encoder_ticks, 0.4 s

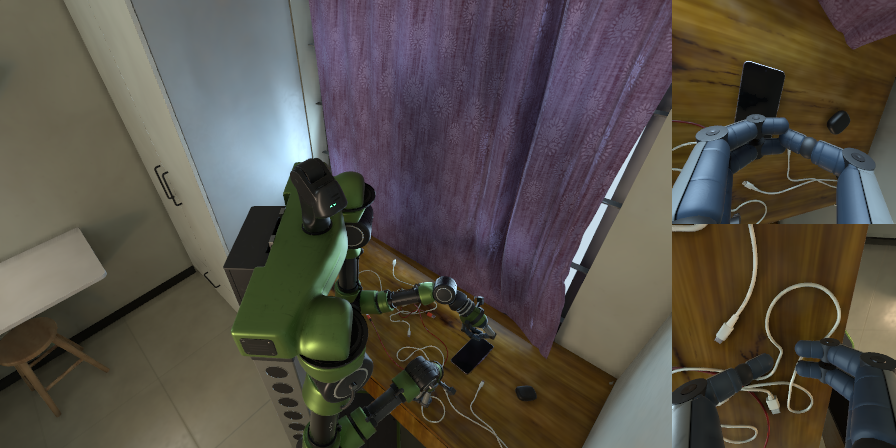R joints -38 -19 122 10 -66 160, 323 -15 24, 2 -6 -100, -55 -84 4, 21, tips 0 -19 129, 12 19 130, -12 19 130. L joints -3 -12 124 25 -58 143, 505 154 116, 35 -6 -93, 77 -55 33, 0, tips 0 4 128, 12 -4 130, -12 -4 130. Torso joints 598. Base. Camera 192 -611 1279, -15 76 -64, 99 11 -9
1610,1831,3432,2163,1298,3866,21,0,-19,129,12,19,130,-12,19,130,2017,1916,3463,2336,1385,3675,0,0,4,128,12,-4,130,-12,-4,130,598,0,0,2048

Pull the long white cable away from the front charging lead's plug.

1488,1815,3465,2056,1283,3685,21,0,-20,129,12,19,131,-12,18,130,2016,1916,3463,2336,1385,3675,0,0,5,128,12,-4,130,-12,-4,130,598,0,0,2048
